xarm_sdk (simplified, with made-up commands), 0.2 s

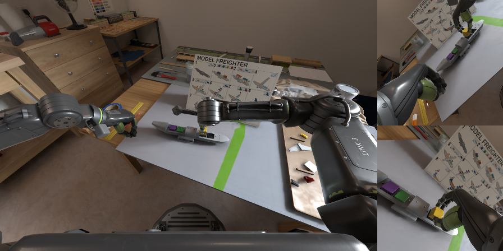R 462 -66 93, -1 -1 -100, 98 -22 0, 23, tips 15 28 124, 24 66 125, 6 66 125, -10 42 56, -22 41 51. L 395 223 141, 0 -1 -100, -84 54 -1, 0, tips 15 -41 124, 24 -49 125, 6 -50 125, -10 -41 61, -21 -40 55. Base. Head 0 49. Camera 99 1 535, 65 0 -76, 0 -100 0
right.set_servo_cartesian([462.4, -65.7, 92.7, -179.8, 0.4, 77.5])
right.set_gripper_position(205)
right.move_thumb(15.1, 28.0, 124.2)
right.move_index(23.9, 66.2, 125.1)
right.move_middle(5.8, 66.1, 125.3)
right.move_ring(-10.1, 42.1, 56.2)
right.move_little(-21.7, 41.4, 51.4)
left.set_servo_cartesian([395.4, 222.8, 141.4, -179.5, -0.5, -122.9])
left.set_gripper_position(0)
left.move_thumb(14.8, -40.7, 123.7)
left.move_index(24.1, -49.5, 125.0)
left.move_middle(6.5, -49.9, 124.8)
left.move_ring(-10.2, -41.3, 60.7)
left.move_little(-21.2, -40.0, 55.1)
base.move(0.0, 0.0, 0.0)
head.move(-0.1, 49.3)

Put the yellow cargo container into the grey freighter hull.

right.set_servo_cartesian([461.5, -67.7, 92.7, -179.8, 0.4, 77.5])
right.set_gripper_position(74)
right.move_thumb(16.1, 41.5, 120.7)
right.move_index(22.4, 59.5, 123.3)
right.move_middle(6.2, 58.6, 122.2)
right.move_ring(-10.2, 42.3, 55.8)
right.move_little(-21.1, 40.8, 51.9)
left.set_servo_cartesian([395.2, 222.6, 141.5, -179.5, -0.5, -122.9])
left.move_thumb(15.0, -44.3, 122.5)
left.move_index(22.7, -47.2, 124.4)
left.move_middle(6.3, -48.3, 124.1)
left.move_ring(-10.4, -41.6, 60.7)
left.move_little(-21.0, -39.5, 55.1)
base.move(-0.1, 0.1, 0.0)
